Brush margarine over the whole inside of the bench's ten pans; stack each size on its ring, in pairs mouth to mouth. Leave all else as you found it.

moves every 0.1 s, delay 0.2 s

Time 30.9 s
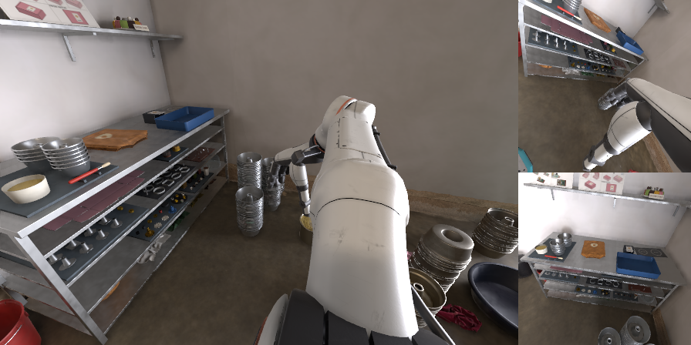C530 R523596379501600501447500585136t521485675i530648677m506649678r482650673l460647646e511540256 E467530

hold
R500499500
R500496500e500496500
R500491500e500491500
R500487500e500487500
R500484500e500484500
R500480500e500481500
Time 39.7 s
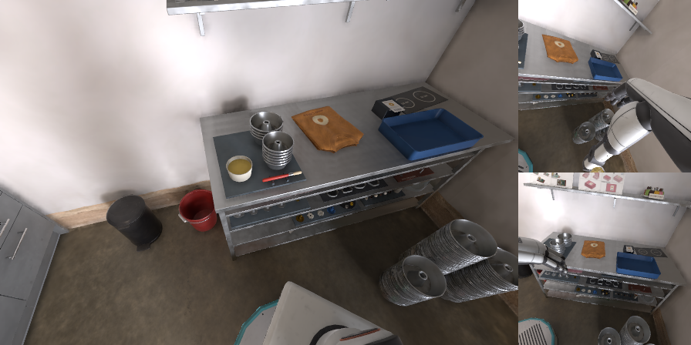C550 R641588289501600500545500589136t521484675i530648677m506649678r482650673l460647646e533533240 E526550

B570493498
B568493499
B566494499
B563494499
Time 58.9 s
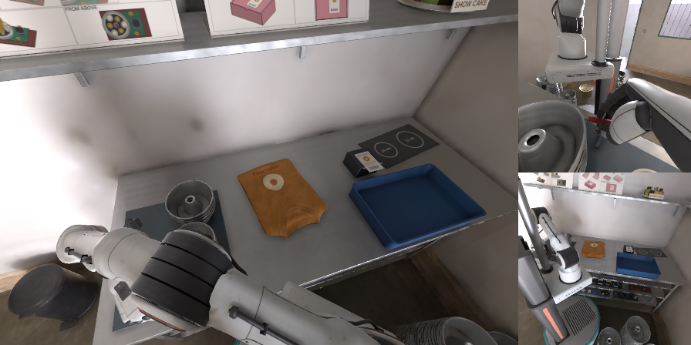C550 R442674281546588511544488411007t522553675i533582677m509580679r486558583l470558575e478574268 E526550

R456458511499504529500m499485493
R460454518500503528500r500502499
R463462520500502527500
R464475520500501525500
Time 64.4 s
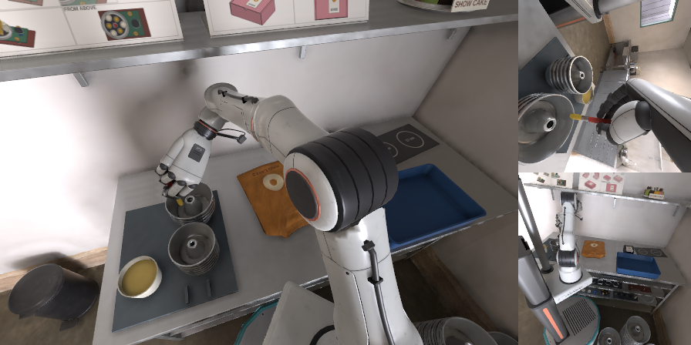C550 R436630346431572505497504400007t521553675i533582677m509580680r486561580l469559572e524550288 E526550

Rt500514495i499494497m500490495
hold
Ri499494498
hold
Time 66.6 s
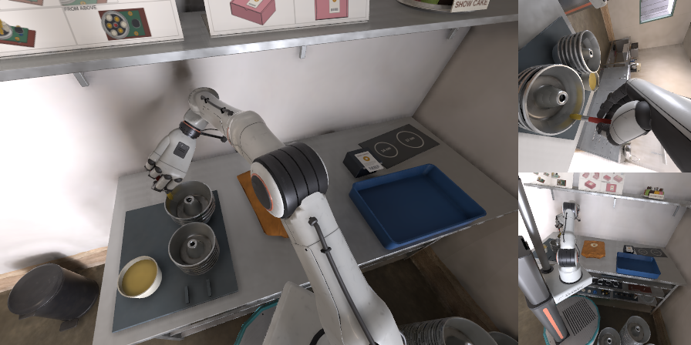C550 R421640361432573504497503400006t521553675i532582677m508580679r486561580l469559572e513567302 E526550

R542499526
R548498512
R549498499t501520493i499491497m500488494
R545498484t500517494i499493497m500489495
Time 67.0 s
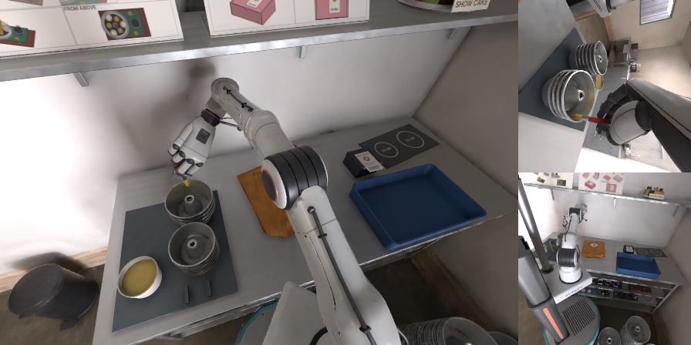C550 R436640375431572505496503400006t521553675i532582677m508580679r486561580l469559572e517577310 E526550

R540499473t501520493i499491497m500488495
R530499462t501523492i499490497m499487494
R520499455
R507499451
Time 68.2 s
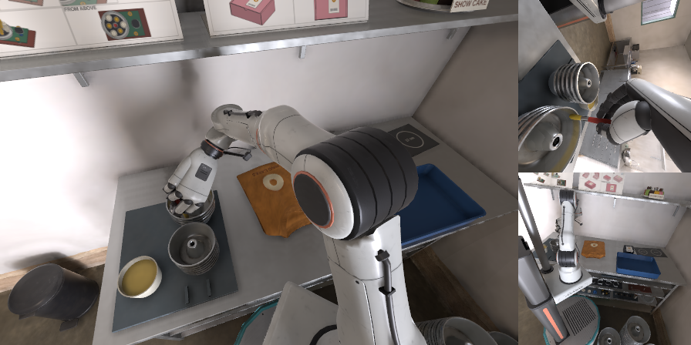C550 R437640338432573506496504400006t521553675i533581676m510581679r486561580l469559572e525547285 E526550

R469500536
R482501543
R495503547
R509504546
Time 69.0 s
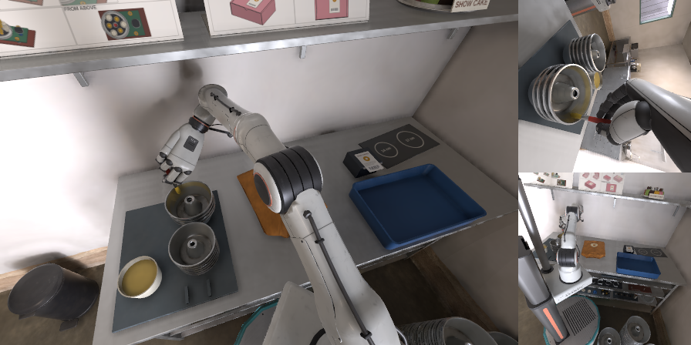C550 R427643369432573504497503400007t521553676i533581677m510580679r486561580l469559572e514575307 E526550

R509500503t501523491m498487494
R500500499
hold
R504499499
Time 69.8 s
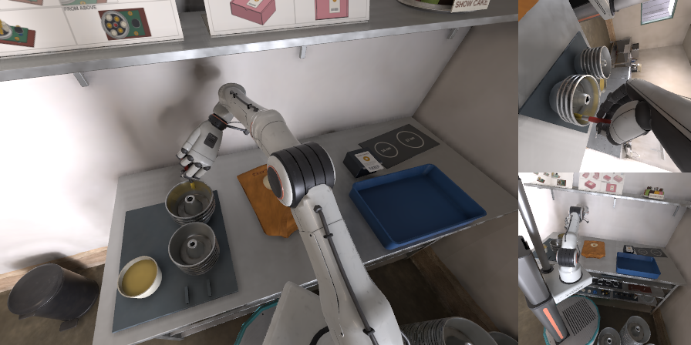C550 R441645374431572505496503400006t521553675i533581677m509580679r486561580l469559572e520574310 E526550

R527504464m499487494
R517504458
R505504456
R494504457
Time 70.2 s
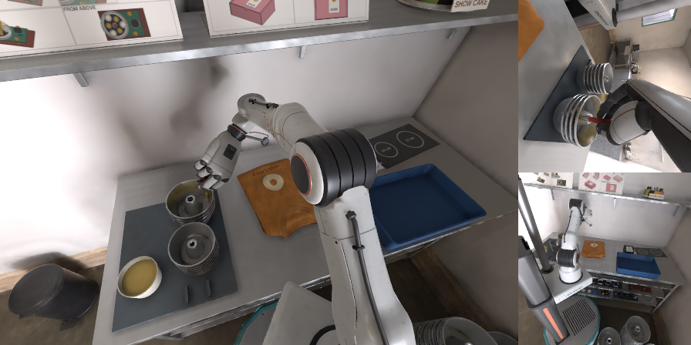C550 R455647362430572506495504400006t521553675i533581676m509580679r486561579l469559572e528560302 E526550

R481504461
R472504467
R465505478
R462505489
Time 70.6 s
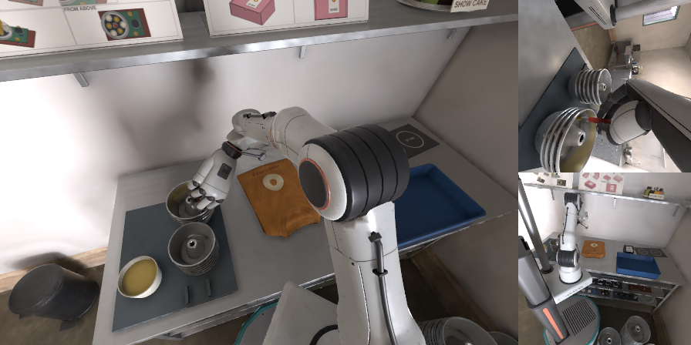C550 R450649345431572506495504400006t521553675i533581676m509580679r486561580l469559572e528550291 E526550

R460505501
R462503511
R468502522500500501500
R475500530
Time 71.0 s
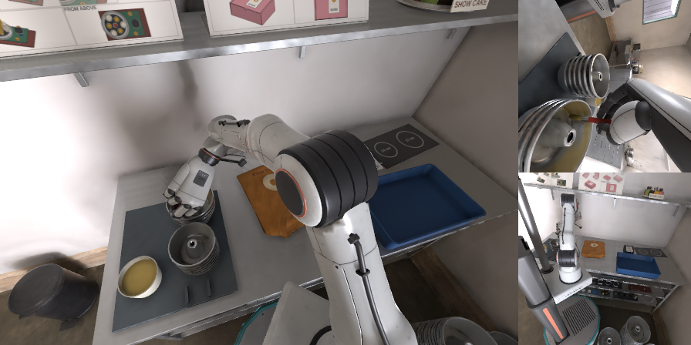C550 R433651343432573505496504400006t521553675i533581676m509581680r486561580l469559572e521553291 E526550

R485499536
R495499539
R507499539
R517499535
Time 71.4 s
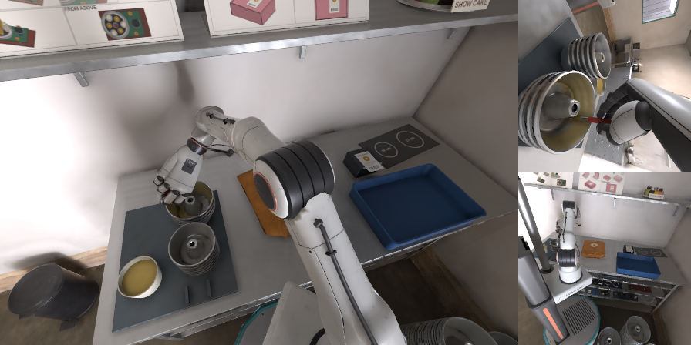C550 R424652356432573505497503400006t521553675i533581676m509581680r486561580l469559572e514565300 E526550

R526499529
R534499521
R538499510
R539498499
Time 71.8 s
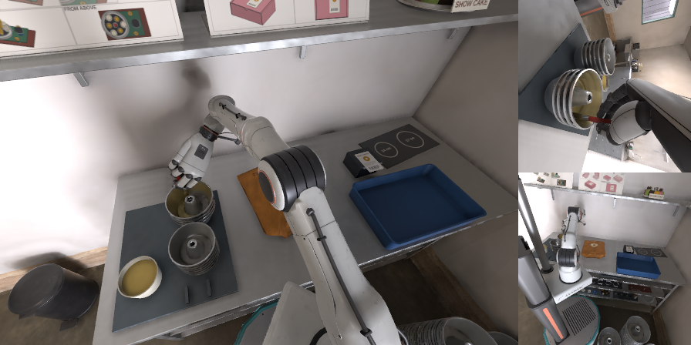C550 R433652370431573505496503400006t521553675i533582676m509580680r486561580l469559572e516575309 E526550

R538499487
R533499477t500520492i498491497m500488494
R526499468t500523491i498490497m500487494
R517498462m499487494
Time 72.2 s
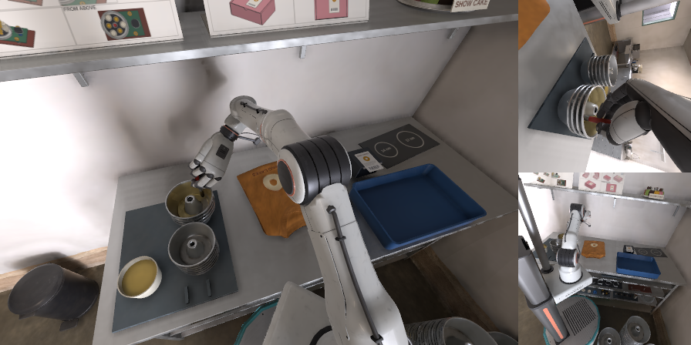C550 R449652368430572506495504400006t521553675i533582676m509580679r486561580l469559572e524568307 E526550

R505498460
R495499459
R483499462
R475499468
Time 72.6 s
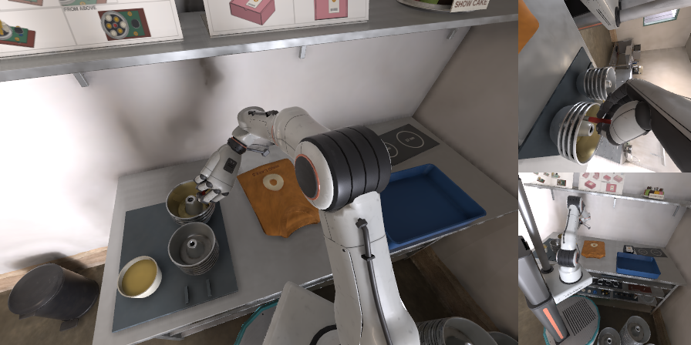C550 R454652353430571507495504400006t521553675i533581677m509580680r486561579l469559572e528555297 E526550

R467499478
R466500487
R478499494
R493499497
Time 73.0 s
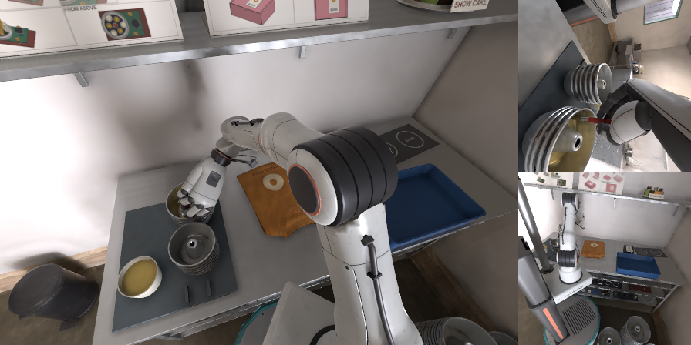C550 R442652342431572506495505400006t520553675i533581677m509581680r486561580l469559572e525551290 E526550

hold
hold
R485499506
R471499513
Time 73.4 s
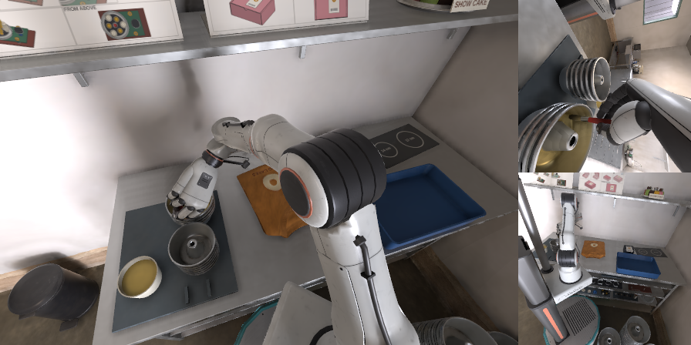C550 R438652341431572506496504400006t520553675i533581677m509581680r486561580l469559572e522552290 E526550

R477497522t501520493i498492497m499487494
R494493527t502522492
R506491525t502523491i498491496m499486493
R509490516t501520493i499492497m500487494
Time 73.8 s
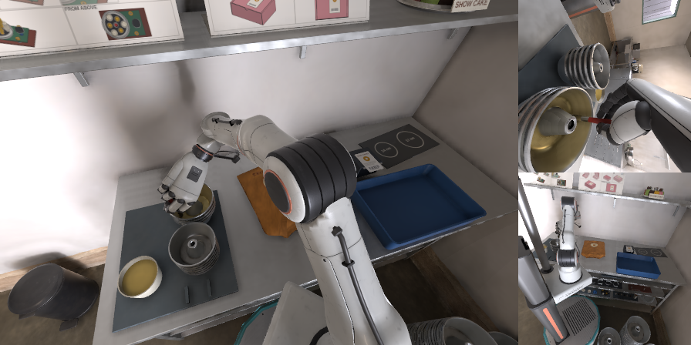C550 R430652346432573505496503400006t520553675i533581677m509581680r486561580l469559572e518557295 E526550

R509480508t502521492i499491497
R508471505t501515495i499494498m500490495
R498483508t500516494
R488504513t500519493i498492497m499489494
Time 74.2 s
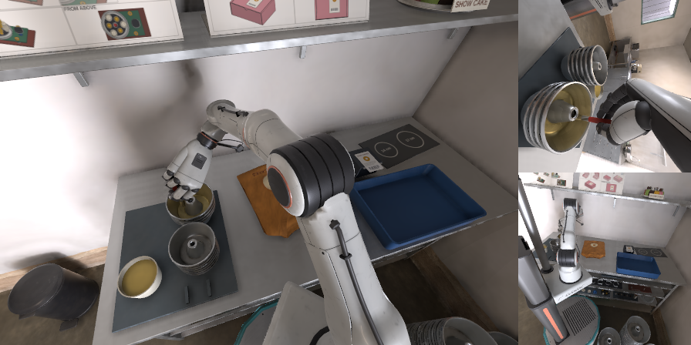C550 R432646354431572505496503400007t521553675i533581677m509581680r486561579l469559572e519560298 E526550

R491519520t501522492i498491497m499487494
R504520522t501523491i498490496
R516512514
R520501503t500520492i498492497m499488494
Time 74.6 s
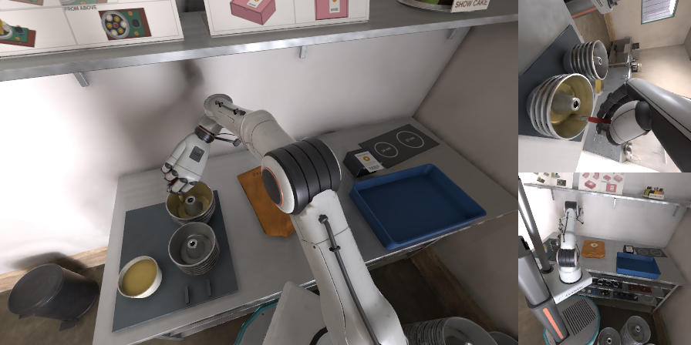C550 R430645360431573505496503400007t521553675i533582677m510581680r486561579l469559572e517565302 E526550

R515483494t501522492i498491497m499487494
R509473492t500519493i499492497m499488494
R510484501t501522492i499491497m499487494
R515504511t501523491
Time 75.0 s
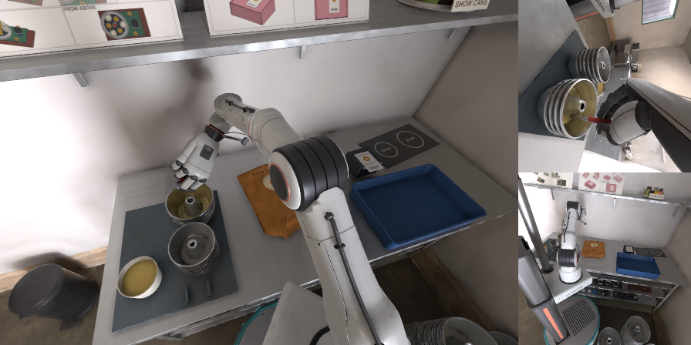C550 R437646363431572506496504400007t521553675i532581677m510581680r486561580l469559572e520565303 E526550

R521518508
R524520496t500517494i498494498m499490495
R516511484t500516494
R505500479t501519493i498492497m499488494
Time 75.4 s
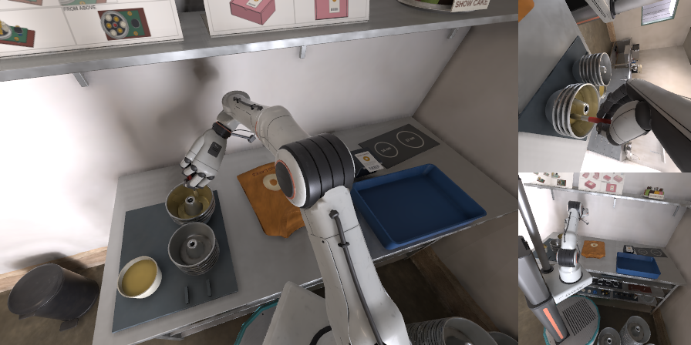C550 R444647365431572505496503400007t521553675i533581677m510581680r486561580l469559572e522564303 E526550

R495484483t501522492i499491497m499487494
R494473490t501523491m499486493
R503484489
R513503485i498490496
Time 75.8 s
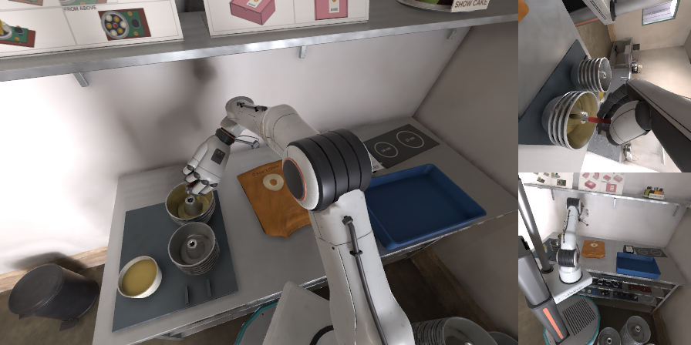C550 R445645359431572506495504400007t521553675i533581677m510581680r486561580l469559572e525559299 E526550

R509517479
R497518476t501520493i498492497m498487494
R486512483t501523491i498491497m498486493
R482501495
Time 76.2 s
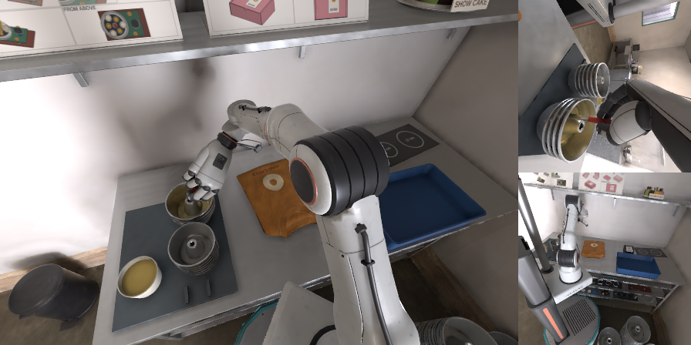C550 R447647352431572506496504400006t521553675i533581676m510581680r486561579l469559572e526554295 E526550

R487484504
R494470506t501516494i499493498m500489495
R500467499
R503474491
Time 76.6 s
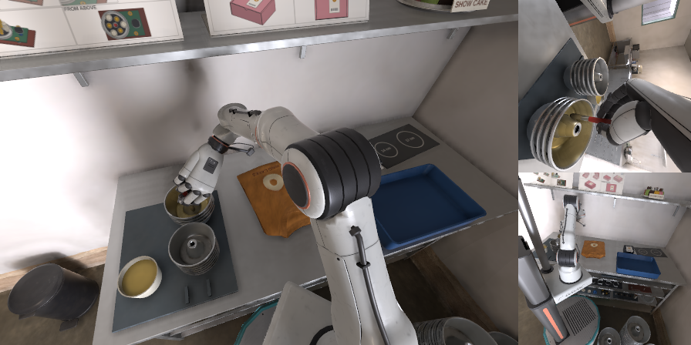C550 R441645350431572506496504400006t521553675i533582677m509581680r486561580l469559572e524554294 E526550

R503486492t501519493i498492497m499488494
R502495496t500518494i498493498m499489495
R501500499t501519493i498492497m499488494
Rt500515495i499494498m499490495
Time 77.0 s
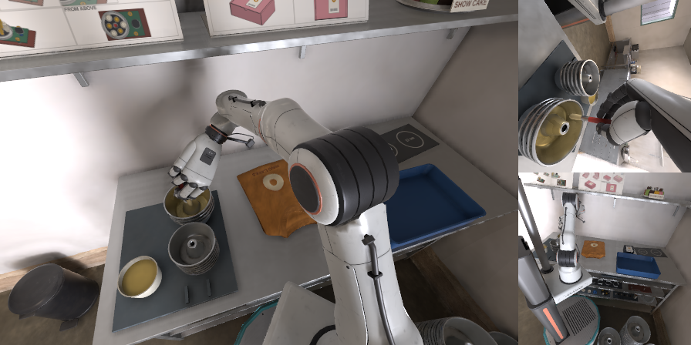C550 R442636349431572506496504400007t521553675i533581677m510581680r486561579l469559572e525551290 E526550

R500497499
R497485496
R491475491499499499500
R477481477497498496500
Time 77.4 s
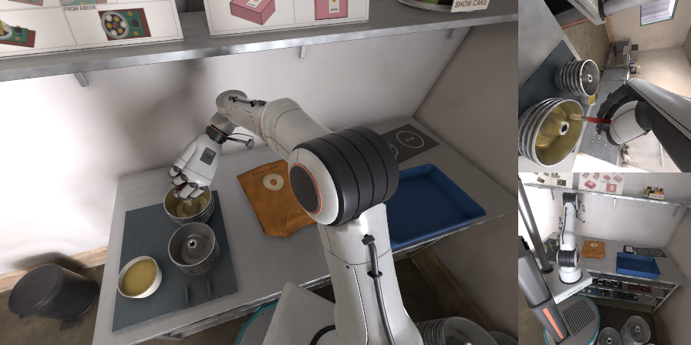C550 R442635348431572505496504400007t521553675i533581677m509581680r486561580l469559572e525551290 E526550

R464497464496496493500t501517494m499489495
R457506453495495491500t501520493i499493497m499488494
R460510447494494490500t500516495i499495498m499490495
R468515443493493488500t501518494i499493498m499489495
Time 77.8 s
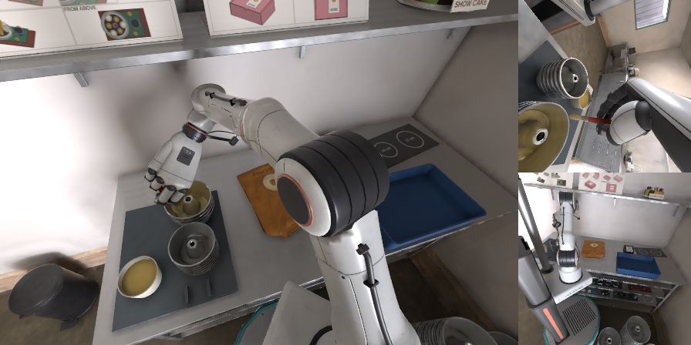C550 R430630337437577500500500400007t521553675i533581677m509581680r486561579l469559572e521550287 E526550

R478521442492491487500t501520492i498492497m499487494
R490528443492489484500t501523491i498490496m499486493
R500534445493488481500
R511538451495487478500i498490497
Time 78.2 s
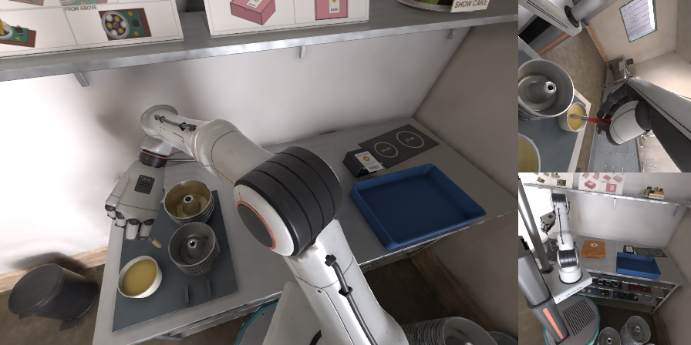C550 R419637315451586487509490401007t521553675i533582677m509581680r486561579l469559572e509553283 E526550

R518539456499486475500
R521535464504486475500t501520493i498492498m499487494
R523532471508486475500t501523491i498490496m499486493
R523529478511487475500
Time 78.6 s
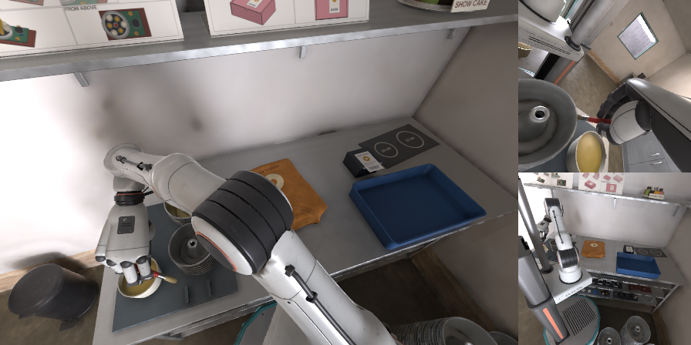C550 R423654293486596475522479405006t521553675i533582677m509581680r486561580l469559572e496561281 E526550

R522526484513487477500
R524525489514486477500
R526524494514486478500
R527523500511487480500
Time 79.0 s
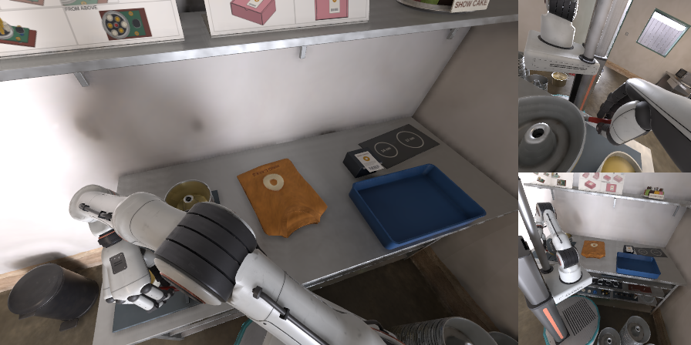C550 R436668284530595495536484408006t521553675i532582677m509581680r486561579l469559572e485569274 E526550

R527521504508488482500
R523516506504491486500
R517511505502494490500
R509505503501497495500
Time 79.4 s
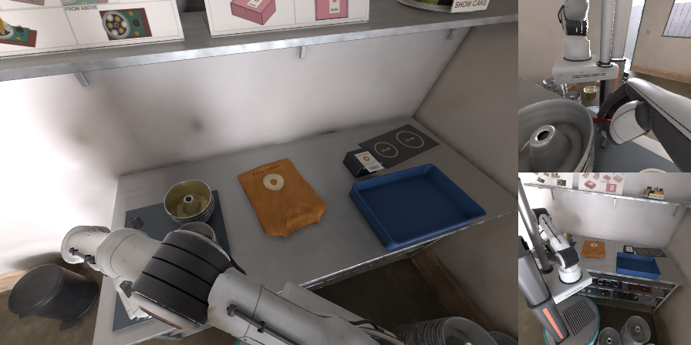C550 R447676285553583515547486413006t521553675i532582677m509581680r486561579l469559572e477578269 E526550

Rt500516494i499494498m500489495
R502499500t500515495m500490495
hold
hold
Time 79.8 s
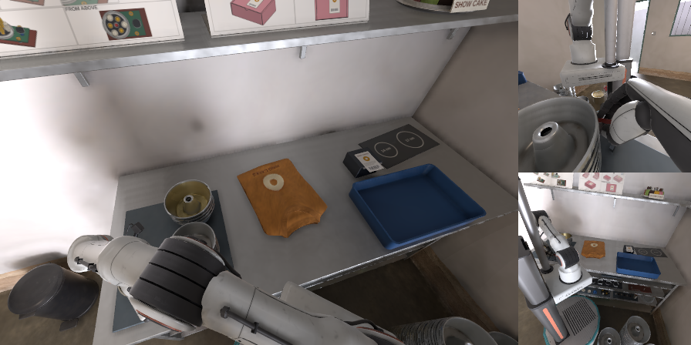C550 R452679287560577520551483415007t521553675i532582677m509581680r486561580l469559572e474582268 E526550

hold
hold
hold
R502500501
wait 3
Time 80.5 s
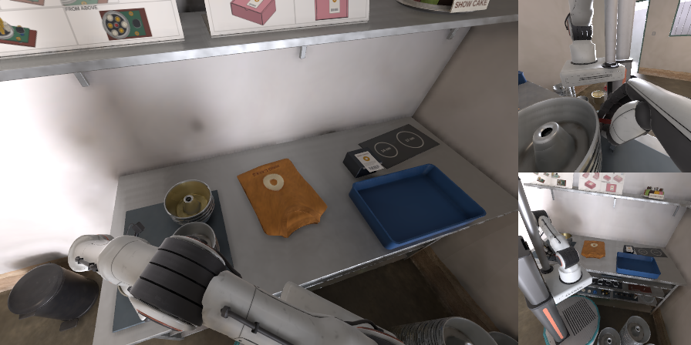C550 R452679287560578520550483415007t521553675i532582677m509581680r486561580l469559572e474582269 E526550

R501507500
R501514500
R502516500
R501512500t500517494m499489495
R501510500t501519493i499493498m499488494
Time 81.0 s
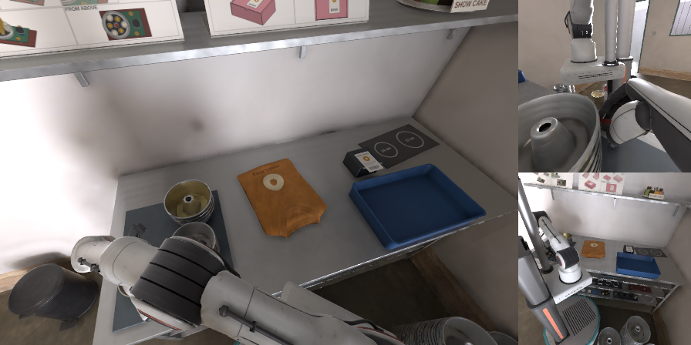C550 R452683287560577520550483415007t521553675i532582677m509581680r486561580l469559572e473584269 E526550

R501508500t500515494i499495498m499490495
R501505500
Rt500516495i499493498m499489495
Rt500519494i499492498m499487494
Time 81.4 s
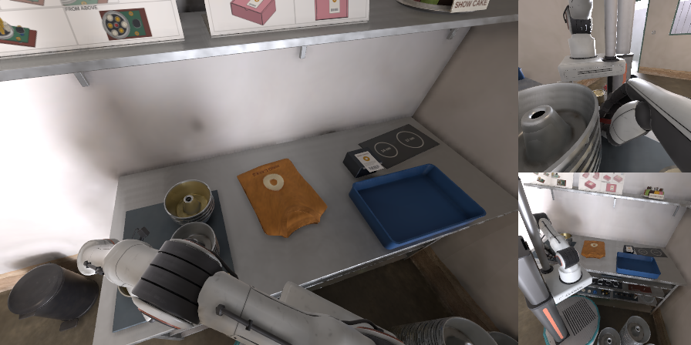C550 R452687287560577520550483415007t521553675i533582677m509581680r486561580l469559572e472587269 E526550

Rt501521492i499490497m499486493
Rt501517494i499492498m499489495
Rt500505498i499497499m500496498
Rt500499500i499501500m500501500
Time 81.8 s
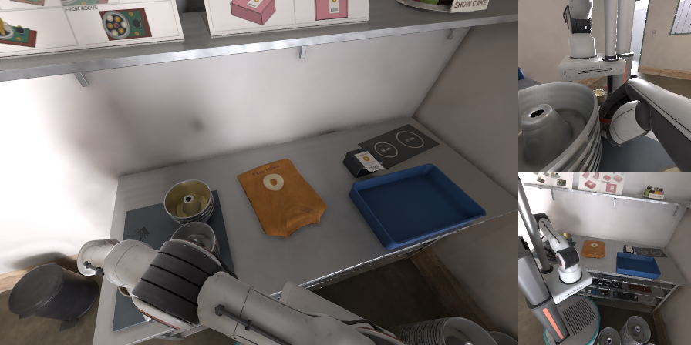C550 R452688287560577520550483415007t521554675i533582677m509581680r486561580l469559572e472587270 E526550

Rt500498500
Rt500499500i500502500m500502500
Rt500498500i500502500m500503500
Rt500495500i500506500m500508500r500499502l500499502
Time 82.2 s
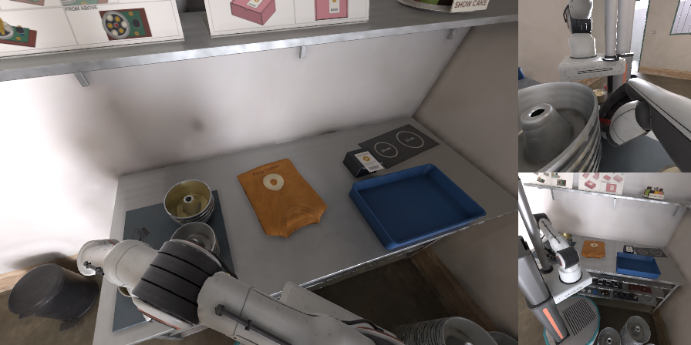C550 R452688287560577520550483415011t521551675i533584677m509582679r486561580l469559572e472587269 E526550

Rt500491501i501509501m499514500r500496505
R502500499i501507501m499514499r500497509l501497507
Rt500496501i501502501m499509499r500500506l501498504
Rt500496501i500498500m500500499r500500504l501498507
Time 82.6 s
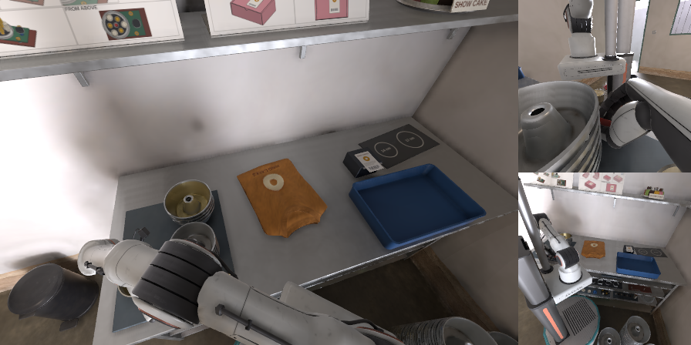C550 R452688287560577520550483415018t521547675i533588677m509586678r486560581l469559573e472587269 E526550

Ri500498500m501496500r500500503l501499506
Rt500496501m501495500r500500503
R501497501r500500503
R501493500t499496501r500500503l500500501
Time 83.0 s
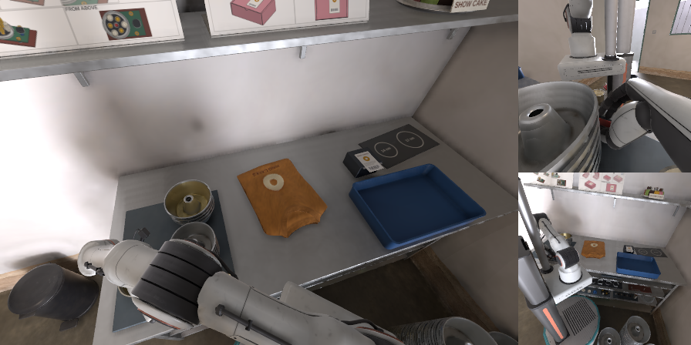C550 R452688287560578520550483415029t522543676i534591678m509595678r486557589l470555582e472587269 E526550

R501489500t500499500
R501486500t500501500
R501490500
R502496500t501501500
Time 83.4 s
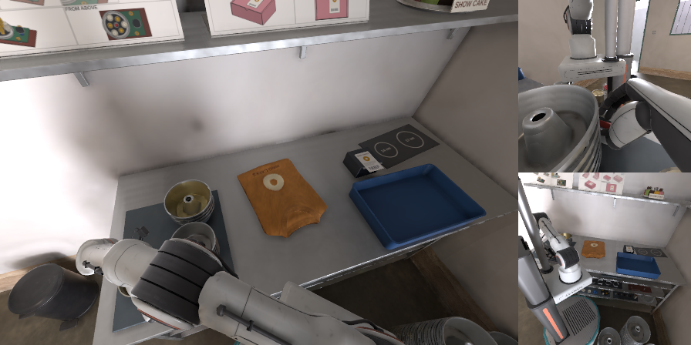C550 R452686287560578520550483415031t521539677i534591678m509592678r486557593l470555584e473585269 E526550

hold
hold
R500487500499501501500t502497500i500503500m500503500
R496475500499503504500t502490500i500509500m500508500
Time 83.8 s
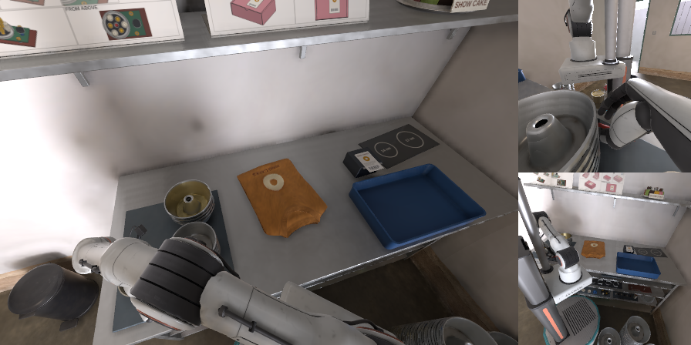C550 R452683287560578520551483416029t520542677i534591678m509592678r486558593l469555584e473584269 E526550

R486474499497508510500t502485499i500512500m500511500
R477481500495513515500t501485499
R468482503495516520500t501488500i500504500
R463482507496517523500t500497500
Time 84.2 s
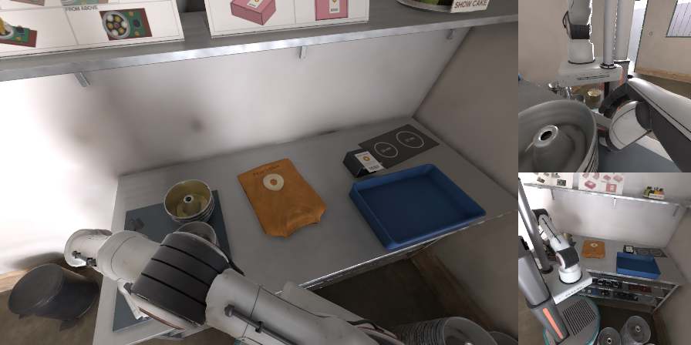C550 R449676286555582516548484413044t522534676i534600678m509599678r486558593l469555584e476578269 E526550

R460483515498519524500t499503501
R462485524501520523500t499505500
R469486535503521522500
R477484544504522521500t500502500
